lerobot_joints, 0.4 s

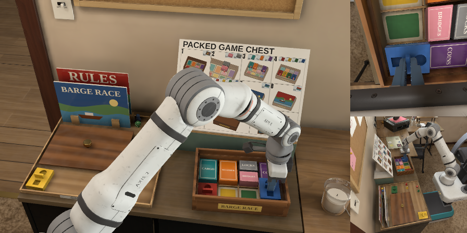R joints 50 41 92 0 47 -143, 436 -449 72, 0 1 -100, 100 5 0, 7. Torso joints 439. Base. Camera -395 -282 1007, 76 12 -64, 15 -99 0
{"j1.pos": 50.1, "j2.pos": 41.4, "j3.pos": 92.3, "j4.pos": 0.2, "j5.pos": 46.6, "j6.pos": -143.0, "grip.pos": 6, "t1.pos": 438.5, "forward.pos": 0.0, "left.pos": 0.0, "turn_left.pos": 0.0}

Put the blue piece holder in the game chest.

{"j1.pos": 51.0, "j2.pos": 44.2, "j3.pos": 91.9, "j4.pos": 0.2, "j5.pos": 44.3, "j6.pos": -144.0, "grip.pos": 0, "t1.pos": 438.5, "forward.pos": 0.0, "left.pos": 0.1, "turn_left.pos": 0.0}
